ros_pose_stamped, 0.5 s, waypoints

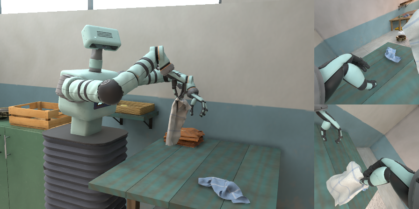R 516 -60 1152, 0 0 -100, 92 38 0, 0, tips 12 33 105, 17 45 106, 3 44 106. L 538 169 1039, -3 -44 -90, -99 16 -5, 37, tips 13 -14 104, 18 -64 106, 4 -64 105. Base. Camera 926 -1256 1324, -39 91 -16, 92 40 3
right_pose: {position: {x: 0.5157, y: -0.0600, z: 1.1522}, orientation: {x: 0.555, y: 0.832, z: -0.001, w: 0.001}}
right_gripper: {position: 0.0000}
right_thumb: {thumb_x: 0.0123, thumb_y: 0.0333, thumb_z: 0.1054}
right_index: {index_x: 0.0170, index_y: 0.0452, index_z: 0.1057}
right_middle: {middle_x: 0.0035, middle_y: 0.0437, middle_z: 0.1057}
left_pose: {position: {x: 0.5381, y: 0.1685, z: 1.0394}, orientation: {x: 0.627, y: -0.745, z: 0.164, w: 0.155}}
left_gripper: {position: 0.0370}
left_thumb: {thumb_x: 0.0126, thumb_y: -0.0144, thumb_z: 0.1042}
left_index: {index_x: 0.0179, index_y: -0.0640, index_z: 0.1056}
left_middle: {middle_x: 0.0037, middle_y: -0.0640, middle_z: 0.1052}
base: {forward: 0.0000, left: 0.0000, turn_left: 0.000}

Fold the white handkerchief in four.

right_pose: {position: {x: 0.5175, y: -0.0741, z: 1.1516}, orientation: {x: 0.429, y: 0.903, z: -0.001, w: 0.001}}
right_thumb: {thumb_x: 0.0132, thumb_y: 0.0461, thumb_z: 0.1011}
right_index: {index_x: 0.0169, index_y: 0.0385, index_z: 0.1033}
right_middle: {middle_x: 0.0038, middle_y: 0.0396, middle_z: 0.1036}
left_pose: {position: {x: 0.5272, y: 0.1350, z: 1.0737}, orientation: {x: 0.629, y: -0.689, z: 0.261, w: 0.248}}
left_gripper: {position: 0.0372}
left_thumb: {thumb_x: 0.0127, thumb_y: -0.0142, thumb_z: 0.1042}
left_index: {index_x: 0.0179, index_y: -0.0641, index_z: 0.1055}
left_middle: {middle_x: 0.0037, middle_y: -0.0636, middle_z: 0.1053}
